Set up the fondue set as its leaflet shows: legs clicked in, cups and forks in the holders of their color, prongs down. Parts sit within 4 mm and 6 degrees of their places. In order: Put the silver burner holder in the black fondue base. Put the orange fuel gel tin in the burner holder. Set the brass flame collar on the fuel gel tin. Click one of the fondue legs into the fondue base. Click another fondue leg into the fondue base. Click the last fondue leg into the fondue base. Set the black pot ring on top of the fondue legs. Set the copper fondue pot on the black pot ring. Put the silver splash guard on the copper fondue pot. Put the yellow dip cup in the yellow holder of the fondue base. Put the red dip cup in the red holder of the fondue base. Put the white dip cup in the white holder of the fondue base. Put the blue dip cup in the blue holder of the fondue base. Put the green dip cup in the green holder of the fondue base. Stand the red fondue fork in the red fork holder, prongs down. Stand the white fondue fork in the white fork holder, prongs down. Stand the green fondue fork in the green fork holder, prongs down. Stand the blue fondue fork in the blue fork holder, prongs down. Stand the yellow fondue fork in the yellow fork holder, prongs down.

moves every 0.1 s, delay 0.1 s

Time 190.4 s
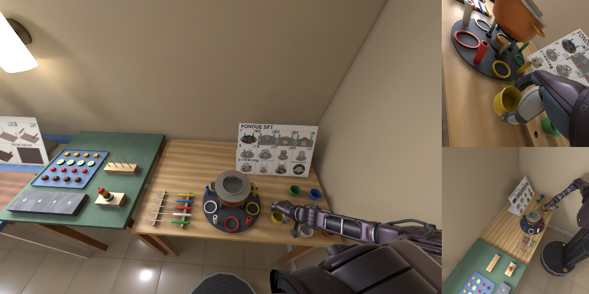C547 R567691316501600500446501584050t513508604i520571605m505570605r492534551l482533546e602595262 E483547

R455500527500518500500m500498500r500500501l500500501e475532504
R458503523500517500500r500500502l500500502
R464505518501514500500t500505500i500498500
R472505512501511500500t500506500
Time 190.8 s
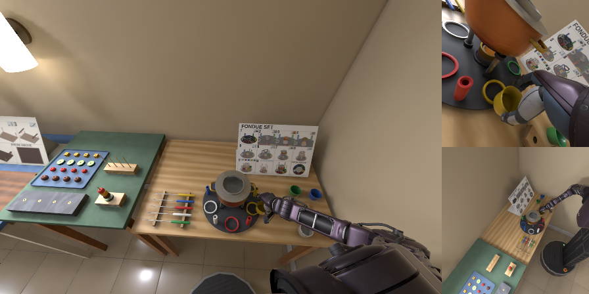C547 R549690327501600499470501595051t513507604i520571605m505570606r492534552l482533547e594606263 E483547

R480505507500508500500i499497500m500497499r500500499l500500499
R487503505500505500500
Rt500505500
hold
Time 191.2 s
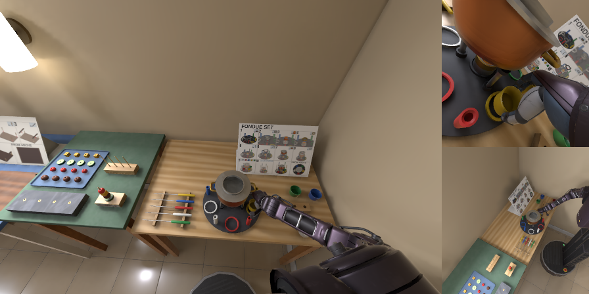C547 R542692330500600499480501598050t513508604i519571605m505570605r492535551l482533546e586614263 E483547

Ri500497500
Rt499506500
R499501499t499507500r500500499
R499507499500500499500l500501499
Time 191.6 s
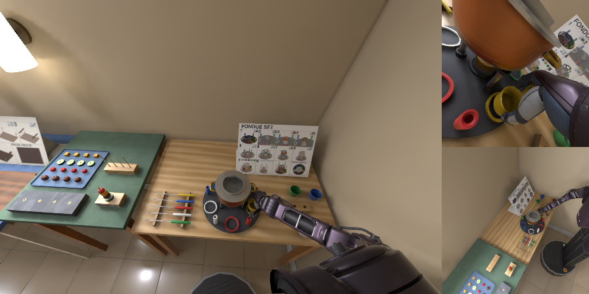C547 R542692330500600500480501598050t512508605i520571605m505570605r492534551l482533546e585614263 E483547

R499514499t500507500m501496500
R499515499t501507500r500501499
R499511500i500496500
R500506500m500496499
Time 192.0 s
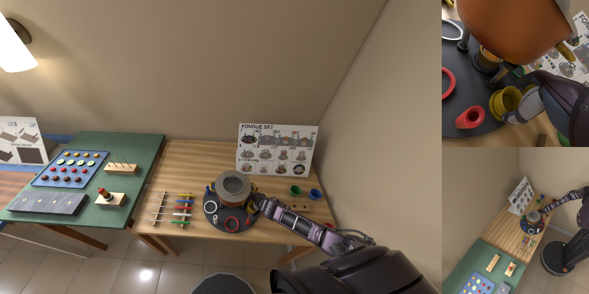C547 R542697329501600499480501598050t512508605i520571605m506570606r492535550l482534545e583616263 E483547

hold
Ri499497500
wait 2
Rt500503500i500498500m500498500
Rt500499500i501500500m500499500
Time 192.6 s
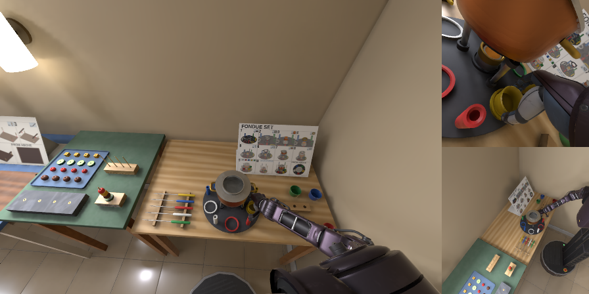C547 R542698330501600499480501598050t512508605i519571605m506570605r492535550l482534545e582617263 E483547

Rt500498500i500502500m500502500
Rt500496500i500504500m500504500
Rt500490500i500511500m500512500r500500501l500500501
Ri500509500l501499502
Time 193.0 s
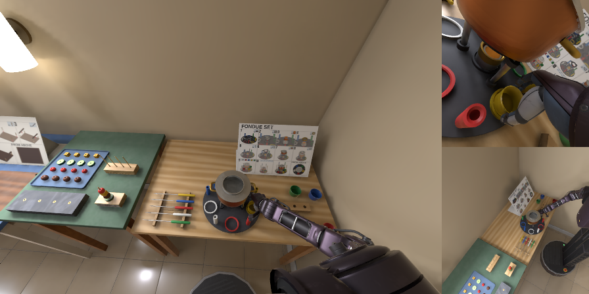C547 R542698329501600499480501598055t512505605i520574606m506572605r492535550l482534545e582617263 E483547

Rt500494500r500500502l500499503
Rl500500502
R499495500m499500500r500500502l500500501
R500486499l500500501
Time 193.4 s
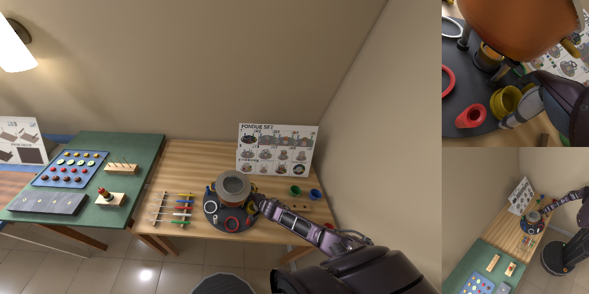C547 R542698329501600499480501598072t512497605i520581606m506582605r492535552l482534548e582617263 E483547

R508478497501500499500r500500502
R520476492501500497500l500500501
R534477487501500496500
R544477484501500495500r500499501
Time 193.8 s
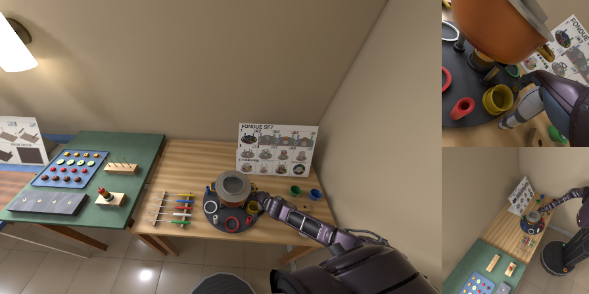C547 R547690328504600501480500598072t512497605i520581606m505582605r492535554l481534549e588613261 E483547

R552477482501500494500e537461489
R554480481501500494500r500499502l501499501e534458490
R555485481501500494500
R556490481501500494500
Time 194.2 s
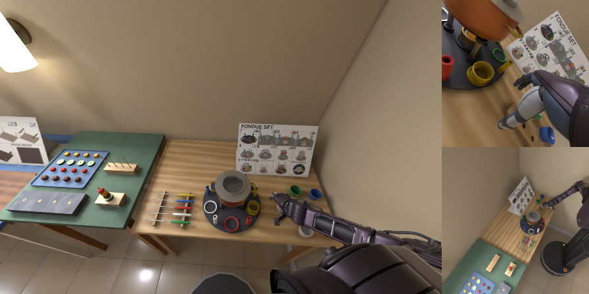C547 R567682321511599502480500598072t512497605i520581606m505582605r492534555l482533550e601599257 E483547

R557494482501500494500
R557497482501500494500
R558500482501500494500
R557502482501500494500
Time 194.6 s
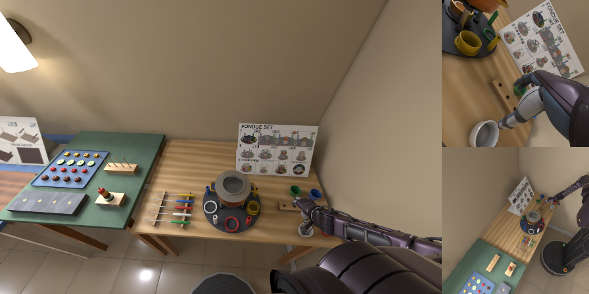C547 R590680314518598504480500598072t512497605i520581606m505582605r492534556l482533550e608587251 E483547

R556505482502500494500
R557508482502500493500
R552512483501500494500
R543517486501500494500
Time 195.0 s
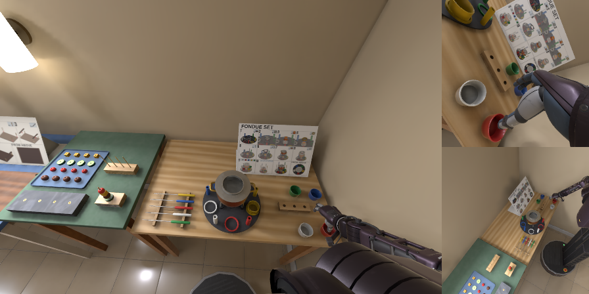C547 R612682307525597506479500598072t512497605i520581606m505582605r492534556l482533550e609586242 E483547

R529520491
R515519495501501497500
R504513498
R500507499
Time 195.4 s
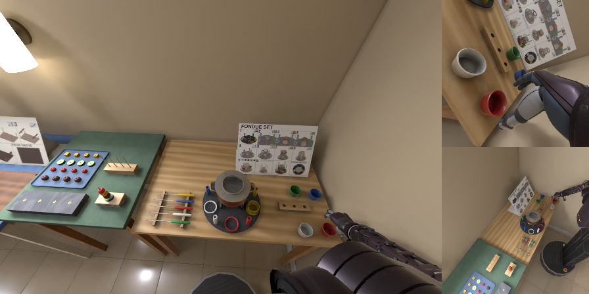C547 R622688303529595506479500598072t512497605i520581606m505582605r492534556l482533550e604594238 E483547

R499502500500500499500
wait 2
R498499501
hold
R499506501
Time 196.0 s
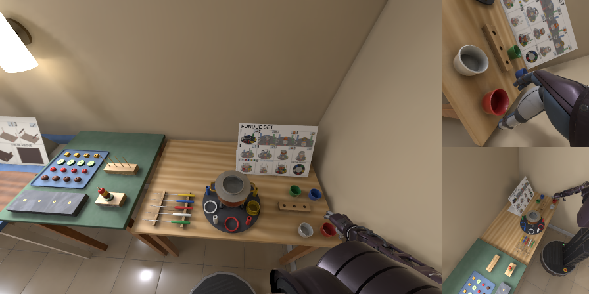C547 R623690303530595507480500598072t512497605i520581606m505582605r492534556l482533550e603596238 E483547

R499518500
R498525500
R498523501
R498515501
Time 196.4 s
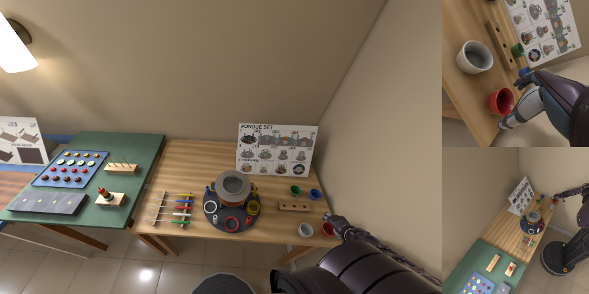C547 R623696303530595507480500598072t512497605i520581606m505582605r492534556l482533550e599602239 E483547

hold
hold
hold
hold
hold
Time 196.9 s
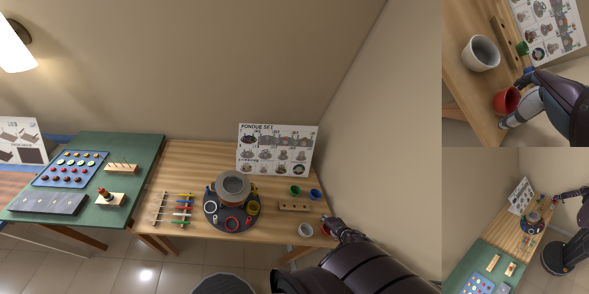C547 R623700303530595507480500598072t512497605i520581606m505582605r492534556l482533550e596606241 E483547

Rt501511500i500489500m500489500
hold
Rm500494500
Rt500502500m500496500
Rt499499500i500500499m500499500
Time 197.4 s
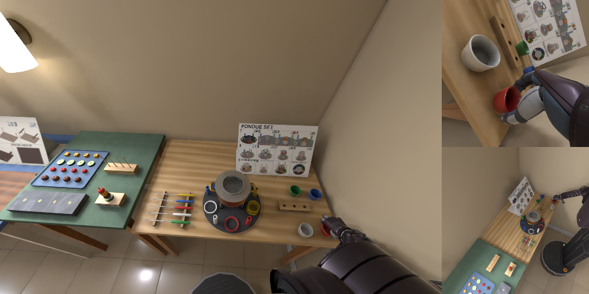C547 R623700303530595507480500598052t513507605i520572606m505572605r492534556l482533550e596606241 E483547

Rt500504500i500498500m500496500r500500499l500500499
Rt500510499i500496500m500495499r500500497l500500498
Rt500511499i500495500m500495499
R497492499500498500500t500512499i499493500m500493499l501500498
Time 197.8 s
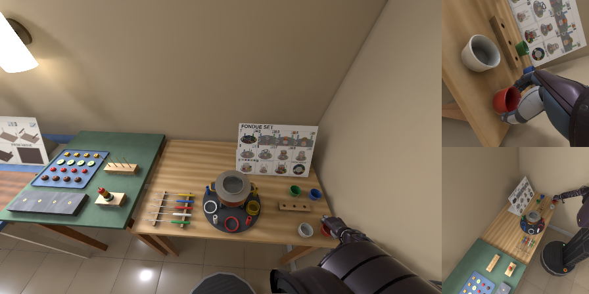C547 R623700303530595507480500598050t513507605i520571605m505570605r492534555l482533549e596606241 E483547

R493478498500495500500i499492500r500500498l501501498
R482467494500492500500t500508499i499494499m500494499r500500498
R466466489500488500500t500506500i500496500m500496500r500500498l500500498
R452471484499486501500t500505500i500497500r500500498l500500498
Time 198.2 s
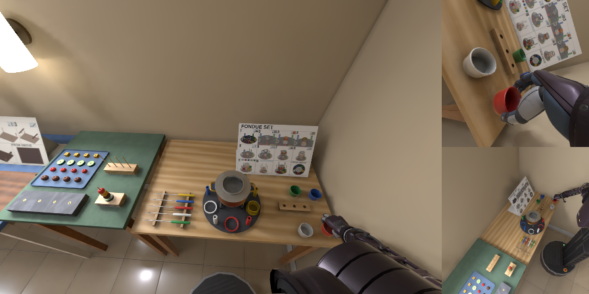C547 R618691302530595509473500596049t513507604i520569605m505569605r492534552l483534547e601599237 E483547

R445478482499485501500t500504500i500499500m500498500r500501498
R441485481500485501500t500504500r500501500l500501500
R440490482500485501500t500503500l500500501e503491492
R439493483500485501500t500504500r500500502l500500502e503494499
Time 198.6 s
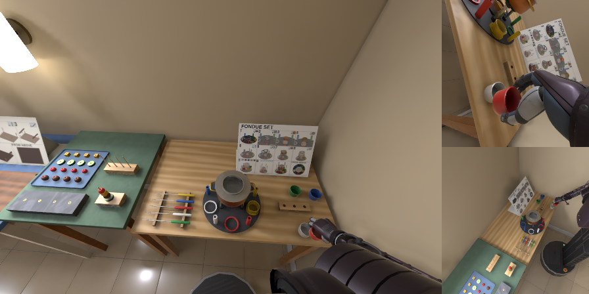C547 R598684295527595514454500589050t513507605i520570605m505570606r492535550l482534545e606589230 E483547

R439494486500485501500t500505500
R437495489500485501500t501506500i500497500
R436496493499484501500m500497499r499500499
R437498498499484500500l500500499
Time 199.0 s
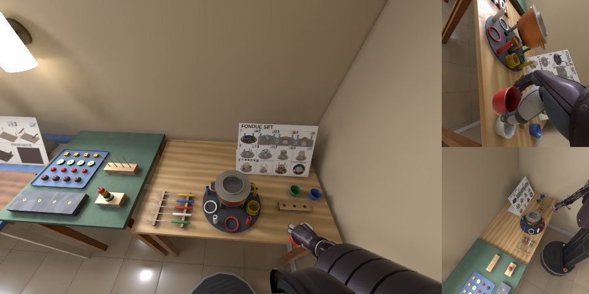C547 R574681290523595519438500578050t513507605i520570605m505569606r492535552l482534547e607587231 E483547

R437499503499485500500
R437499507499485501500i499498500
R438500511499485501500
R439502515499485501500
